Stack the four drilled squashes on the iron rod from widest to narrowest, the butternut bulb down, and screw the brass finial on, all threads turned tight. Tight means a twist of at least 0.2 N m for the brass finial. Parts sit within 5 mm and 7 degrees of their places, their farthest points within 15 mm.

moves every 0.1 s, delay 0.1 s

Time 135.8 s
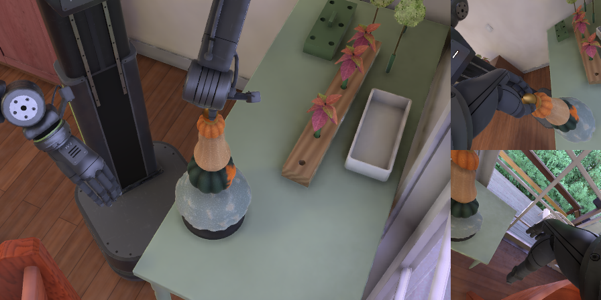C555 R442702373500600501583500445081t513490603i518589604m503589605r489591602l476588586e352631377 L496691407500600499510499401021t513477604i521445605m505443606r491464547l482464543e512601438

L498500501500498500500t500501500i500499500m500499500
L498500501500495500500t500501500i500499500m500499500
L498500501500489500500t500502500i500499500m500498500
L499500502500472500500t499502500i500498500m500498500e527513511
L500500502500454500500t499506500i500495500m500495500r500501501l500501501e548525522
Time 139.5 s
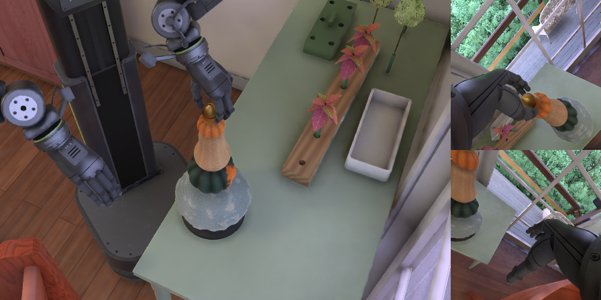C555 R442702372500600501583500445081t513490603i518589604m503589605r489591602l476588586e352631377 L496691407499600500407499537036t512485605i520437605m505437605r491466555l482467550e525601447

L501498502500430499500
L501498501500431499500e466498480
L500498501500446500500
L499499501500468500500e488503492
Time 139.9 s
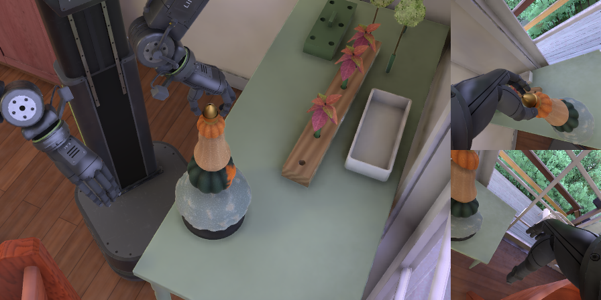C555 R442702373500600501583500445081t513490603i518589604m503589605r489591602l476588586e352631377 L496691407500600499407500464036t512485605i520437605m505437605r491466555l482467550e511597440

L499499502500486500500
hold
hold
hold
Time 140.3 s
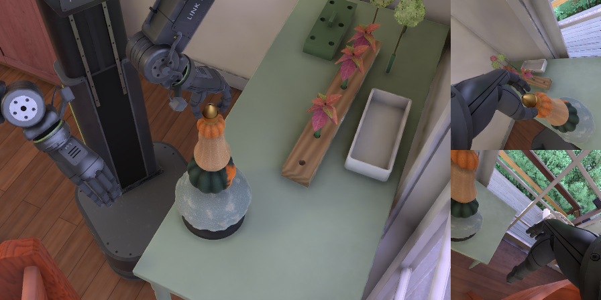C555 R442702373500600501583500445081t513490603i518589604m503589605r489591602l476588586e352631377 L496691407500600499412500453036t512485605i520437605m505437605r491466555l482467550e510597439

hold
L501500501500501500500t500498500i500502500m500501500
L501500501500503500500t500495500i500505500m500504500
L501499502500505500500t500495500i500505500
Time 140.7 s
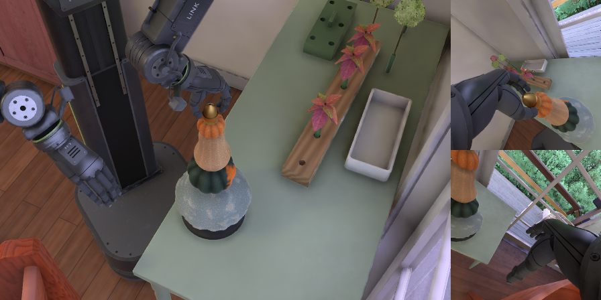C555 R442702372500600501583500445081t513490603i518589604m503589605r489591602l476588586e352631377 L496691407500600499411500454032t512483605i520439605m505438605r491466555l482467550e510597439

L501499502500510500500t500495500i500505500m500504500e504500502
L500499502500526500500t500496500i500505500m500504500
L500499501499545500500t500496500i500505500m500504500
L500499502500559500500t500501500i500505500m500504500
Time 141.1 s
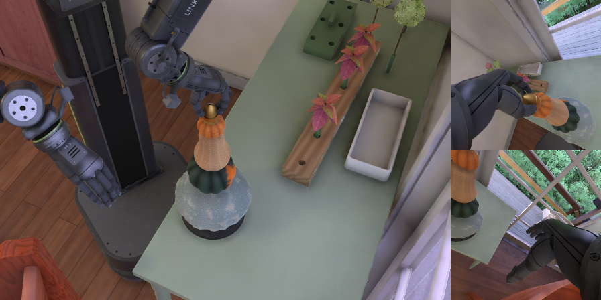C555 R442702372500600501583500445081t513490603i518589604m503589605r489591602l476588586e352631377 L496691407500600499403500477023t513479605i520445606m505443605r491466555l482467550e511596440

L500499502500566500500t500496499i500502499m500501500e519488519
L500499503500568500500t500489497i499504499m500503499r500500498l500500499e534497525
L499500503499568500500t501481495i499506498m500505498l501500498e550509532
L500500503499568500500t500481494i499507497m500506497r500500498e555514539
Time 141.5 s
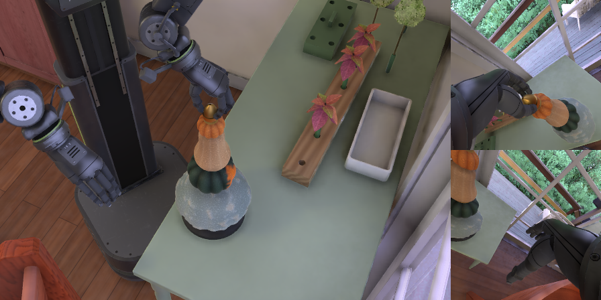C555 R442702373500600501583500445081t513490603i518589604m503589605r489591602l476588586e352631377 L496691407499600500413499550020t514478604i520446605m505444605r491466554l482467549e520594447

L501500503499568500500t500481494i499509497m500508497r500500498l501500498e562524549
L501499502499568500500r500500498l500500498e565536558
L501499502499568499500t499482494r500500498l500500498e563544564
L502499502498568499500r500500498l500500498e551543562
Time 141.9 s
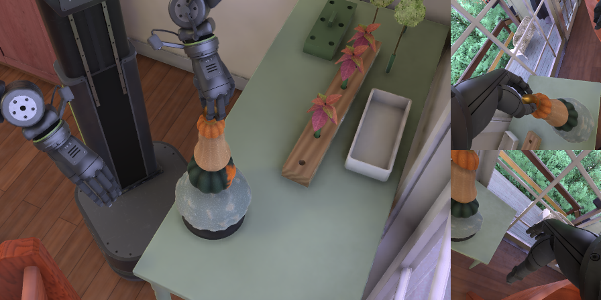C555 R442702373500600501583500445081t513490603i518589604m503589605r489591602l476588586e352631377 L495691407500600501482498598019t513477604i521447605m505444605r492466551l482467546e541603464

L503500502498567500500e534532550
L503499501498556500500r500500498l500499498e518514533
L502499500498543501500
L502499500498534501500r500499498l500499498
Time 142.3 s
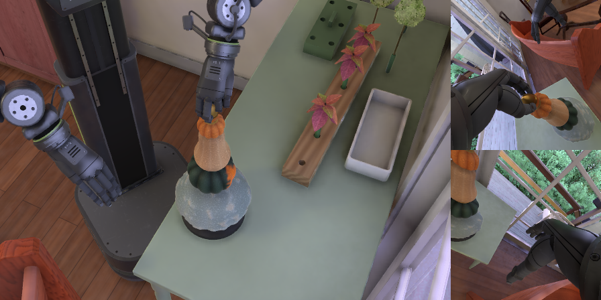C555 R442702373500600501583500445081t513490603i518589604m503589605r489591602l476588586e352631377 L495691408501600501542499591019t513476604i521446605m505443605r492466549l482466544e549609476

L502499500499529501500e482466486
L502499498499528500500
L502499497499534500500e513535505
L502499498499541500500r500499499l500499499e524566513
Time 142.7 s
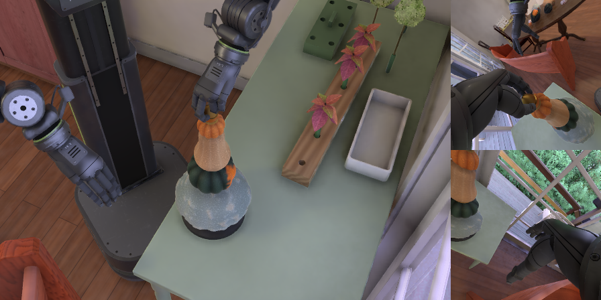C555 R442702373500600501583500445081t513490603i518589604m503589605r489591602l476588586e352631377 L495691407502600500571499570019t514478604i521447605m505445605r492465548l482465543e547605474

L503499500500550501500
L503499500500558502500
L502499499500564502500e495540474
L500499499500567502500e486523462
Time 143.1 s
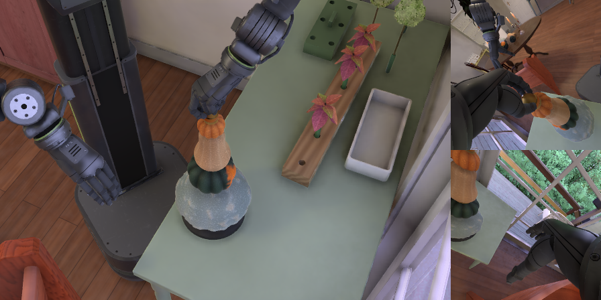C555 R442702373500600501583500445081t513490603i518589604m503589605r489591602l476588586e352631377 L496691407502600499599499513019t515476604i521446605m505443605r492464547l482465543e551625473

L500499499501568502500t497484495e478512452
L499499499501569501500e470495446
L498499499501569501500e460474442
L497499500500569500500e444446439
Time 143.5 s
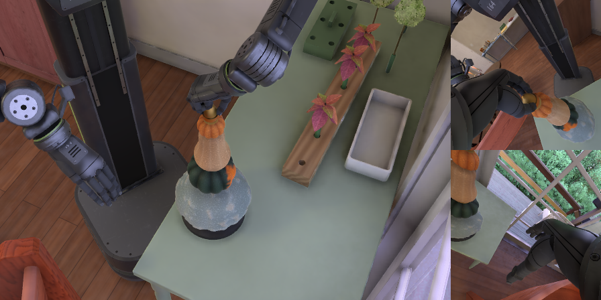C555 R442702373500600501583500445081t513490603i518589604m503589605r489591602l476588586e352631377 L496691407499600499580500440019t514476604i521446605m505443605r492464547l482465543e542625457

L498499500500569500500e424430439
L499498499500568499500e412431446
L499498499500558498500e421450460
L499498500501537498500
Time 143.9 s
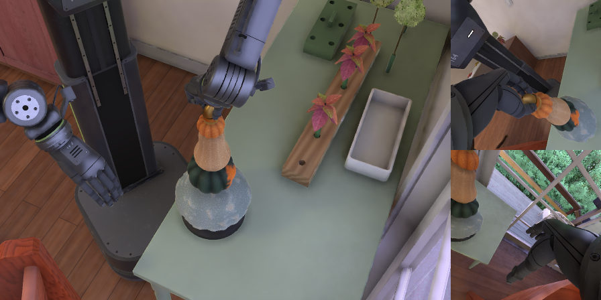C555 R442702373500600501583500445081t513490603i518589604m503589605r489591602l476588586e352631377 L496691407499600499520499402019t514477604i521446605m505444605r492464547l482465543e518604441

L499498500501518499500
hold
L499499501500502500500
hold
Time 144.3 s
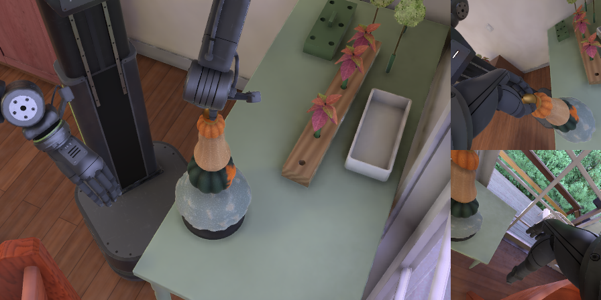C555 R442702373500600501583500445081t513490603i518589604m503589605r489591602l476588586e352631377 L496691407499600499510500400019t513476604i521446605m505443605r492464547l482465543e512601438

hold
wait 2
L498499501500499500500t498488497i498506499m500507498
L498499502500498500500t499496499i500502499m500502499
L498500502500495500500t500501500i500499500m500499500
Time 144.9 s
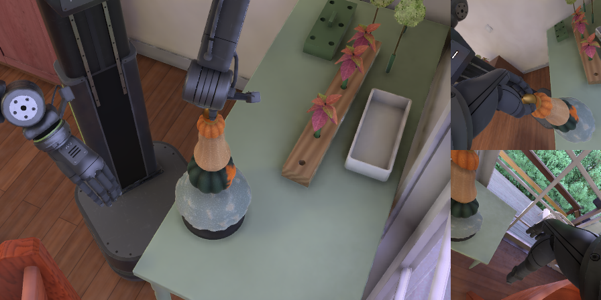C555 R442702373500600501583500445081t513490603i518589604m503589605r489591602l476588586e352631377 L496691407500600499510499401021t513477605i521446605m505443605r492464547l482465543e512601438

L498500501500489500500t500501500i500499500m500498500e510506503
L498500501500470500500t500502500i500498500m500498500e530516511
L499500502500451501500t500502500i500498500m500498500e550526523
L500500502500436501500t499506500i500493500m500494500r500500501l500500501e563532537
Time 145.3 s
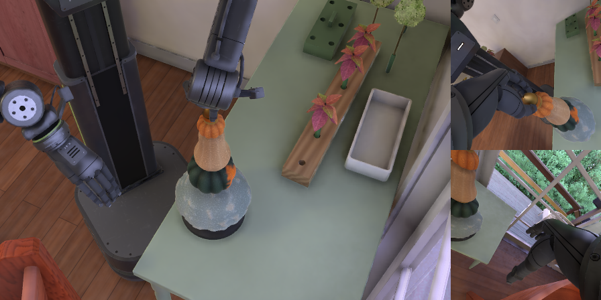C555 R442702372500600501583500445081t513490603i518589604m503589605r489591602l476588586e352631377 L495691407500600499544499410026t514480605i521442605m505440605r492464547l482465543e520604441

L502500502500430501500i499493500m500496500l500501503e565535547
L502499502500427501500r500501505l501502505e561535554
L501498502500426501500i499499500r500501503l500501503e555535560
L500498502500426502500l501502503e545528560
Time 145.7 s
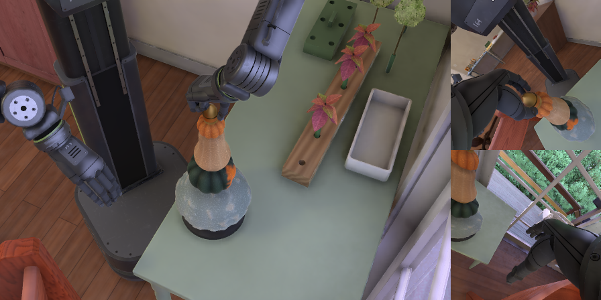C555 R442702373500600501583500445081t513490603i518589604m503589605r489591602l476588586e352631377 L496692407501600499592498460036t513484605i520436606m505437605r492465551l482466547e541615457

L500498502500427502500r500500502l501501503
L500498501499429502500e520495545
L499498501499432502500e508475533
L498498501499445502500r500500502l500500501e499469518
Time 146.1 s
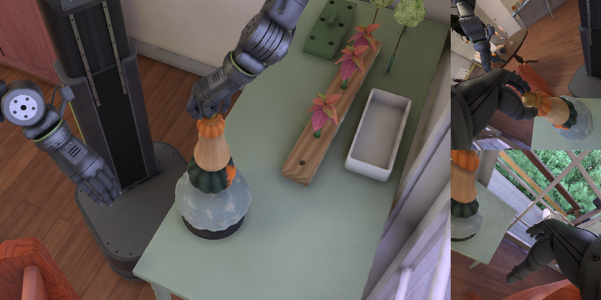C555 R442702373500600501583500445081t513490603i518589604m503589605r489591602l476588586e352631377 L496692407502600500588498547035t513484605i520437606m505437605r492465553l482467549e549615472

L497497501499461503500
L497498501499474502500
L498499501499481501500r500501501
L500499501500483500500e477463484
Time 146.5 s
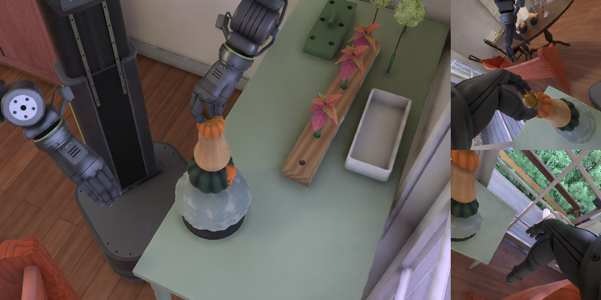C555 R442702373500600501583500445081t513490603i518589604m503589605r489591602l476588586e352631377 L496691407500600499569501572035t513484605i520437606m505437605r492466555l482467550e545603473

L500499502500484500500e482474488
L498499504501485501500e502501503
L498499503500484501500e519526516
L499500502500482501500e526544520
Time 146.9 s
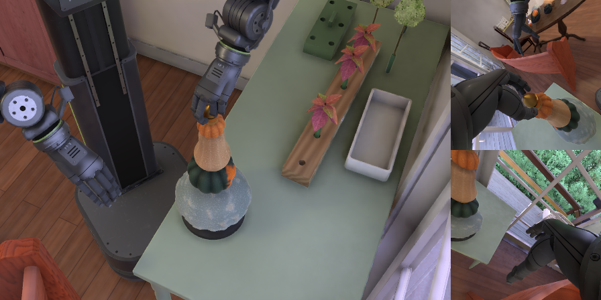C555 R442702372500600501583500445081t513490603i518589604m503589605r489591602l476588586e352631377 L495691407500600500558500582035t513484605i520437606m505437605r492466555l482467550e544600472

L502501501500467500500
L502500501500450499500
L502498499499435499500
L501496498497428500500e495528471
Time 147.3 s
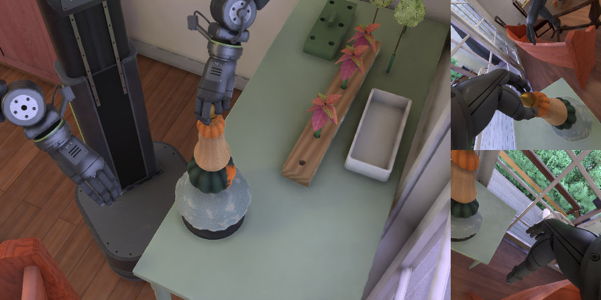C555 R442702373500600501583500445081t513490603i518589604m503589605r489591602l476588586e352631377 L496692408500600502505498600036t513484605i520437606m505437605r492466555l482467550e551617476

L500496498497426500500e479503450
L499498499498426500500e463477436
L499499500499427499500e443454429
L500499501500427498500e430444433
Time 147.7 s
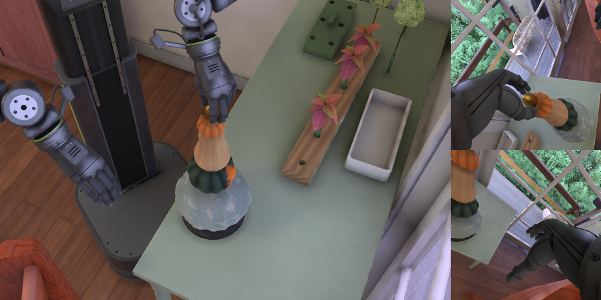C555 R442702373500600501583500445081t513490603i518589604m503589605r489591602l476588586e352631377 L495692407497600500437498578036t513484605i520437606m505437605r492466555l482467550e541614458

L500498502501427498500e424447443
L501498503501426498500e424455455
L501497503501426498500e432468465
L501497502500428499500e452486475
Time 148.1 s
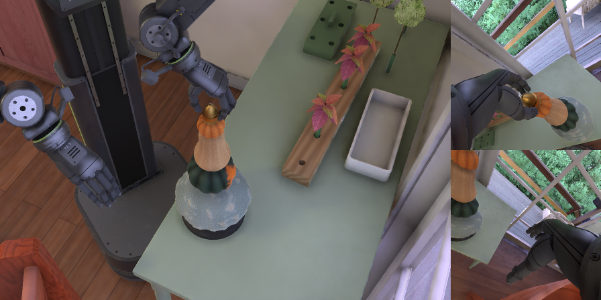C555 R442702373500600501583500445081t513490603i518589604m503589605r489591602l476588586e352631377 L496691407499600499400499497036t513484605i520437606m505437605r492466555l482467550e518598443

L500498501500446499500
L499499501500469500500
hold
hold
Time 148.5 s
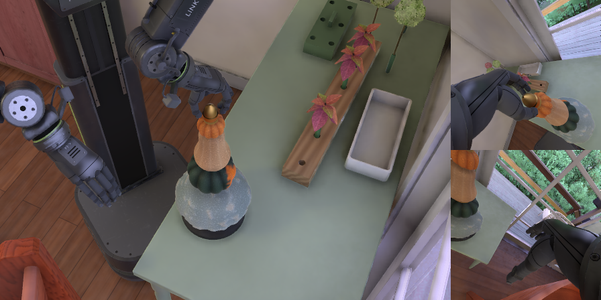C555 R442702372500600501583500445081t513490603i518589604m503589605r489591602l476588586e352631377 L496691407500600499408499461036t513484605i520437606m505437605r492466555l482467550e511598439

hold
hold
hold
hold
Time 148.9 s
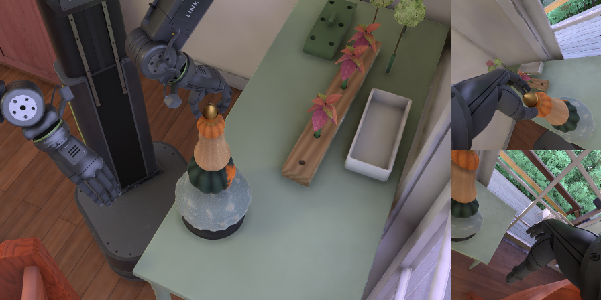C555 R442702373500600501583500445081t513490603i518589604m503589605r489591602l476588586e352631377 L495691407500600499408500461036t513484605i520437606m505437605r492466555l482467550e511598439

L502500502
hold
hold
hold
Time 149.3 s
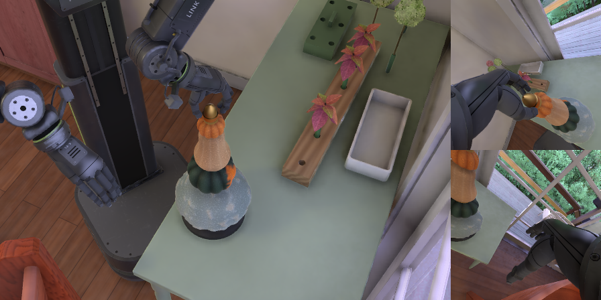C555 R442702373500600501583500445081t513490603i518589604m503589605r489591602l476588586e352631377 L496691407500600499408499461036t513484605i520437606m505437605r492466555l482467550e511598439

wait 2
L500499502500501500500t500497500i500503500m500502500
L500499501500503500500t500495500i500506500m500505500
L500499501500505500500t500495500m500505500
L500500501500510500500t500495500i500506500m500505500
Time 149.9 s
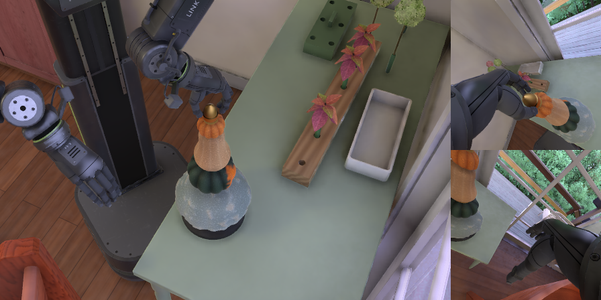C555 R442702373500600501583500445081t513490603i518589604m503589605r489591602l476588586e352631377 L496691407500600499407500463027t513481605i520442606m505441605r492466555l482467550e511598440

L501500502500528500500t500495500i500506500m500505500
L501499502500547500500t500495500i500506500m500505500
L501499502499563500500t500497499i499502499m500501499
L500499502500570500500t500489497i499504498m500503498r500500499l500500499e527491524
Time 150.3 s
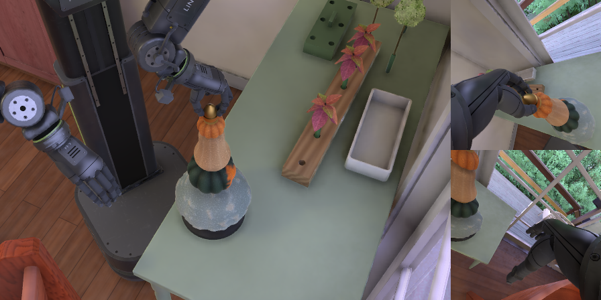C555 R442702373500600501583500445081t513490603i518589604m503589605r489591602l476588586e352631377 L496691407500600500400500496022t513479605i520446606m505444606r492466555l482467550e513594443

L499500502500572499500t501482494i499506497m500506497r500500497l500500498e546506531
L500499502499572499500t501480494i499508498l501500498e555512539
L500499502499573500500m499508497l501500498e565523550
L500499502499573500500i499509498r500500498l501500498e568534560
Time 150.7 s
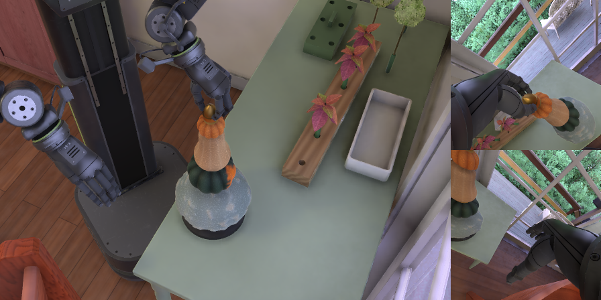C555 R442702373500600501583500445081t513490603i518589604m503589605r489591602l476588586e352631377 L496691407499600501436499577020t513477604i520446605m505445605r492466553l483467548e529597453

L501499502499573500500r500500498e565543567
L501499503498572500500r500500498l500500498e552541565
L502500503498571500500e533527551
L500500504498569501500t500483494i498509497r500500498l500500498e507495523
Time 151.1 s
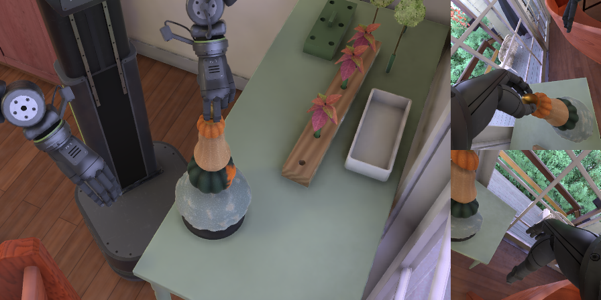C555 R442702373500600501583500445081t513490603i518589604m503589605r489591602l476588586e352631377 L496691407500600502512498599020t514476604i521445606m504444605r492467550l483467546e547608472

L500499502498557501500e487469498
L502499500497541501500e483470489
L502499498497528501500
L502498499498523501500t504484495r499499499l500499499
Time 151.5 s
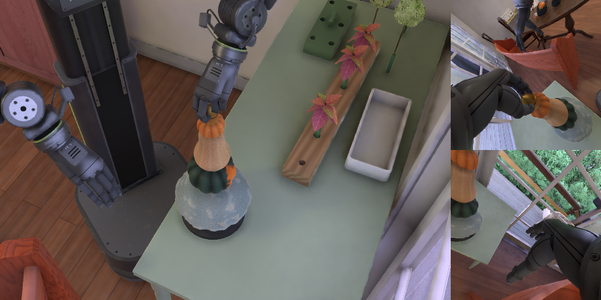C555 R442702372500600501583500445081t513490603i518589604m503589605r489591602l476588586e352631377 L496692408500600500563500578020t512477604i520446605m504444604r492467549l482467544e545601473

L501498500499523501500
L502499500500523501500e520550513
L502499500500532500500
L501499501500546499500t499483495i498510497m501507498r500499499l500499499
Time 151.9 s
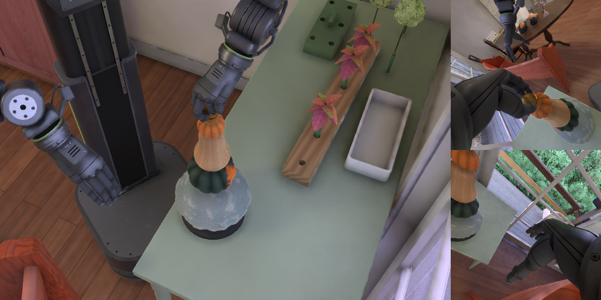C555 R442702373500600501583500445081t513490603i518589604m503589605r489591602l476588586e352631377 L496691407500600500582500558020t515477604i520445605m504445605r491466548l482466544e551616476

L501499501499560500500e497542476
L501499501500569501500
L501499501500573501500e479517451
L500499501500574501500e471500445
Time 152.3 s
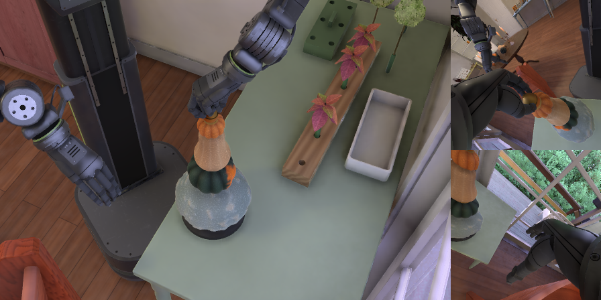C555 R442702373500600501583500445081t513490603i518589604m503589605r489591602l476588586e352630377 L496691407501600500600499491020t513476604i520445606m505444605r491465547l482465543e549627467

L499499501500574500500e461478440
L498499501500574500500e443447436
L499499501500573499500e423428435
L500498501500573498500e409427442
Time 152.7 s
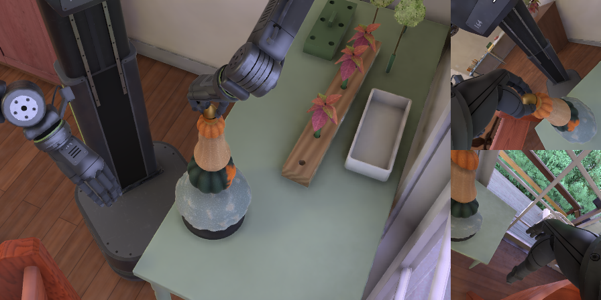C555 R442702373500600501583500445081t513490603i518589604m503589605r489591602l476588586e352631377 L496692407498600499568500427020t513478605i520446605m505445605r491465547l482465543e533615448

L501498500500560498500e420447459
L501498500500538498500
Lt498481494i499509497r500499500
hold
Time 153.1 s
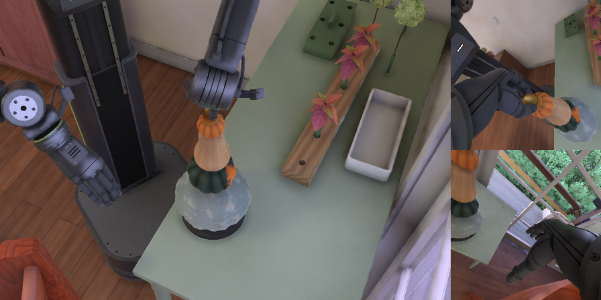C555 R442702373500600501583500445081t513490603i518589604m503589605r489591602l476588586e352631377 L496691407499600500514500401020t514478605i520446605m506445605r492465547l482465543e514602439

hold
hold
hold
hold
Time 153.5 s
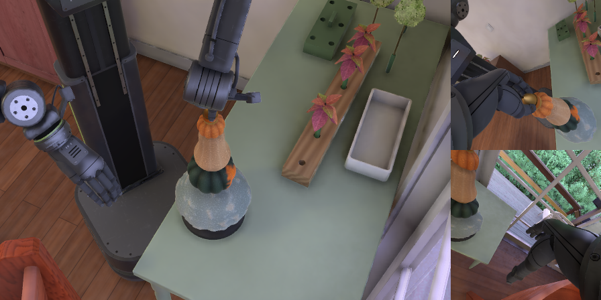C555 R442702373500600501583500445081t513490603i518589604m503589605r489591602l476588586e352631377 L496691407499600500511500401020t512477604i520446605m506444605r492464547l482465543e513601438

Lt500487496i499507498m500506498
L500500501500499499500t500495499i500502499m500502499
L500500501500496499500t500501500i500499500m500499500
L500500501500490499500t500501500i500499500m500499500e510506503
L500500502499471500500t500502500i499498500m500498500e531516512
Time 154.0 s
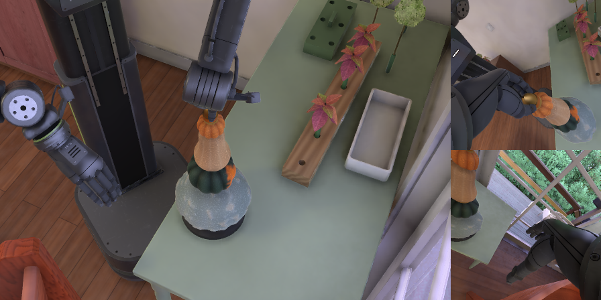C555 R442702373500600501583500445081t513490603i518589604m503589605r489591602l476588586e352631377 L496691407500600500515500401023t513479605i521444605m506443605r492464547l482465543e513602438

L500500502499451500500t500502500i499498500m500498500e551525525
L501500502500436501500t500505500i499494500m500495500r500501501l500500501e563532538
L502500502500429501500t500505500i499493500m500495500r500501504l501502502e565535548
L503499502500426501500i500495500r500501503l500501504e561535555
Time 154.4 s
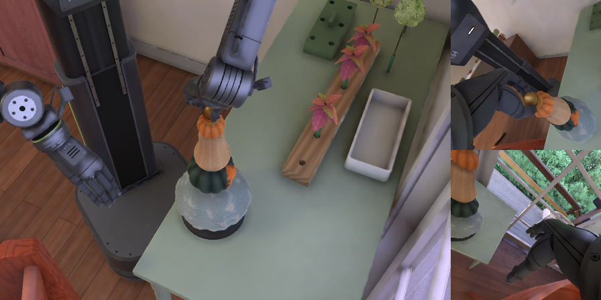C555 R442702372500600501583500445081t513490603i518589604m503589605r489591602l476588586e352631377 L495692407500600499561499421030t513482605i520440606m506439605r492465548l482465543e531610448

L502499503500425501500r500501506l500501503e555534561
L501498502500425502500e545526562
L500498502500426502500l500500503e533512557
L500498501499427502500r500500502
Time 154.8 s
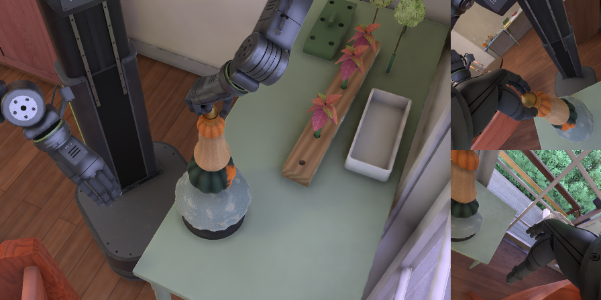C555 R442702373500600501583500445081t513490603i518589604m503589605r489591602l476588586e352631377 L496692407501600500600499503036t513484604i520436606m506437605r492466554l482467547e547618467

L499498500499430501500e507472532
L497498501498444502500i500501500
L496497501498461503500l501500501
L497498501499474502500
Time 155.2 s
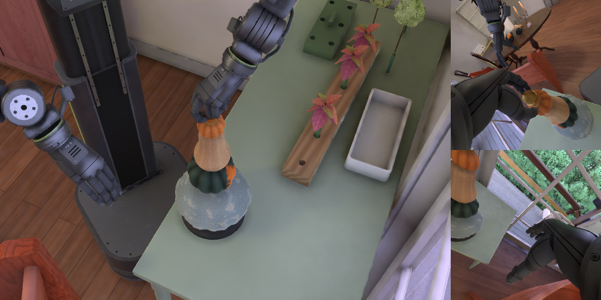C555 R442702373500600501583500445081t513490603i518589604m503589605r489591602l476588586e352631377 L496692407501600500579499561036t513484604i520437606m506437605r492466555l482467549e548608474

L499499501499480501500e477461485
L500499503500483500500e479469486
L499499503501484501500e491486495
L498499503501484501500e509511507
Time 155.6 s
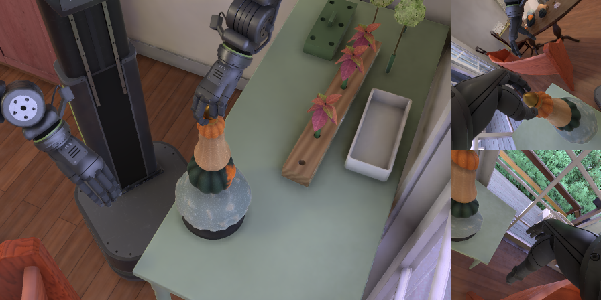C555 R442702372500600501583500445081t513490603i518589604m503589605r489591602l476588586e352631377 L496692407500600500561500579035t513484604i520437606m506437605r492466555l482467550e542597470

L499500502500483501500
L500500502499479500500
L501500501500463500500e522548515
L501499501500446500500
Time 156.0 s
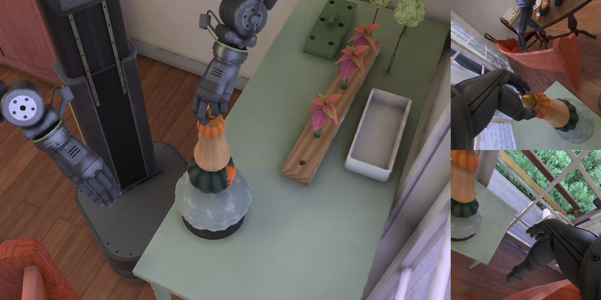C555 R442702373500600501583500445081t513490603i518589604m503589605r489591602l476588586e352630377 L496692408500600501546500589035t513484604i520437606m506437605r492466555l482467550e549608475

L501498499499433500500e504539484
L501497499498427500500e488521462
L499497499498426500500e471496443
L499498499498426499500e456474433
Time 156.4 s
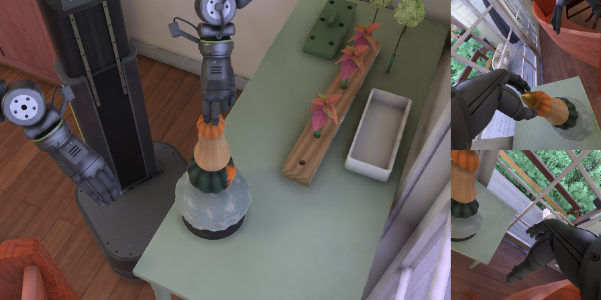C555 R442702373500600501583500445081t513490603i518589604m503589605r489591602l476588586e352631377 L496692408498600501465498594035t513484604i520437606m506437605r492466555l482467550e547617467

L499498500499426499500e437456430
L500499501500425498500e428449437
L500498502501425498500e424452448
L500498503501430498500e429461461
